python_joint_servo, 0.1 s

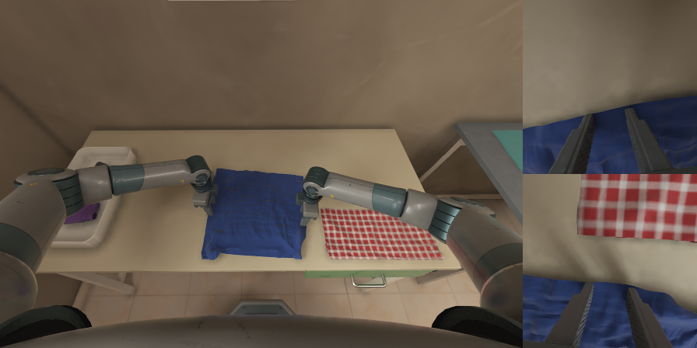R joints 42 32 -79 94 -132 77 -22, 503 -166 818, 0 0 -100, -100 9 0, 45. L joints 53 34 -93 87 -121 67 -35, 546 204 817, 0 0 -100, 100 -9 0, 43. Torso joints 937. Base. Head 0 55. Camera 128 0 1651, 57 0 -82, 0 -100 0
right.servo_j([0.729, 0.565, -1.378, 1.640, -2.301, 1.346, -0.388])
right.gripper.move(0.045)
left.servo_j([0.928, 0.591, -1.616, 1.515, -2.119, 1.166, -0.603])
left.gripper.move(0.043)
torso.move(0.937)
base.move(0.000, 0.000, 0.000)
head.move(0.001, 0.959)

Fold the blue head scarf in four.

right.servo_j([0.727, 0.564, -1.379, 1.637, -2.302, 1.343, -0.389])
left.servo_j([0.923, 0.587, -1.617, 1.505, -2.121, 1.160, -0.607])
head.move(0.004, 0.958)
